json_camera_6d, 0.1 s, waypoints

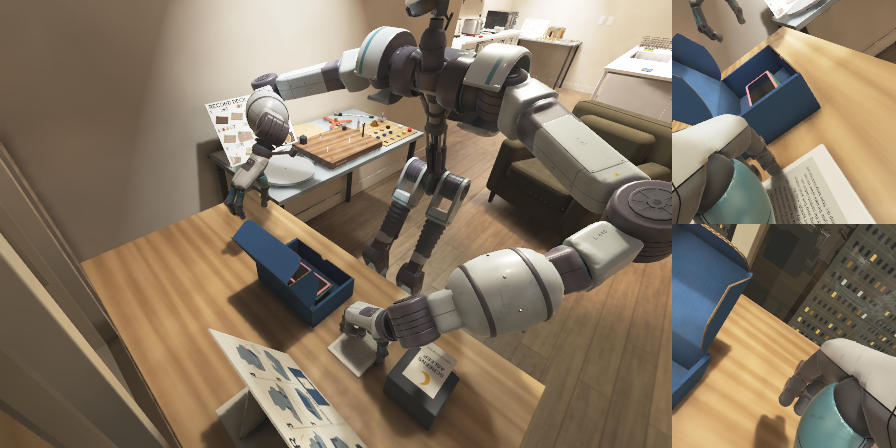R -268 -53 1017, -4 79 62, -69 42 -59, 66, tips 21 15 153, 30 101 155, 6 101 154. L 63 300 811, -7 80 60, 72 45 -52, 71, tips 21 5 153, 21 -117 154, 9 -55 79. Base. Camera 751, 4 -79 -62
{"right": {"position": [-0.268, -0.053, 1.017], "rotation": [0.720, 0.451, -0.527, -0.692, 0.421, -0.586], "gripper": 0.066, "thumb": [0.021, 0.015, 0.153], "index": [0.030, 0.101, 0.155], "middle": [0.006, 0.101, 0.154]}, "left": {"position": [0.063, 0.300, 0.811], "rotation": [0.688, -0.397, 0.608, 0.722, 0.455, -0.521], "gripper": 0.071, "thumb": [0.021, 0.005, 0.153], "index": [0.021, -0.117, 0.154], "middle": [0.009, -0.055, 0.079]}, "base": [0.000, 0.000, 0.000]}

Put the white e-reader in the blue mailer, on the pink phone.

{"right": {"position": [-0.268, -0.052, 1.017], "rotation": [0.720, 0.451, -0.527, -0.692, 0.421, -0.586], "gripper": 0.066, "thumb": [0.021, 0.015, 0.153], "index": [0.030, 0.101, 0.155], "middle": [0.006, 0.101, 0.154]}, "left": {"position": [0.065, 0.295, 0.808], "rotation": [0.689, -0.397, 0.606, 0.721, 0.461, -0.517], "gripper": 0.057, "thumb": [0.022, -0.020, 0.154], "index": [0.023, -0.095, 0.156], "middle": [0.009, -0.054, 0.079]}, "base": [-0.001, 0.000, 0.000]}
